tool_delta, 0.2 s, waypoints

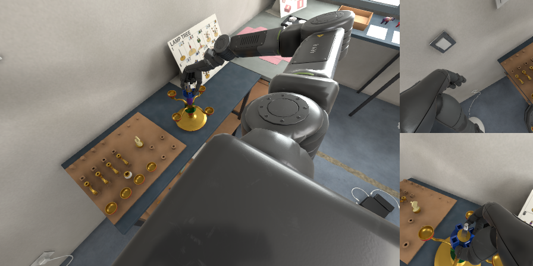R -47 497 549, -24 88 -41, -86 0 51, 27, tips 14 18 124, 15 75 126, 6 43 74, -10 40 66, -22 39 60. L -510 160 -8, 21 97 -15, 79 -26 -56, 96, tips 15 12 123, 21 -106 124, 4 -106 125, -13 -107 122, -28 -104 102. Base. Head -55 57. Camera 701, 0 84 54, 100 0 0

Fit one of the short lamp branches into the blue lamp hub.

R500500480500500501500t500500500i500500500m500500499r500500500l501500499 L499500500501500500500 B500500500
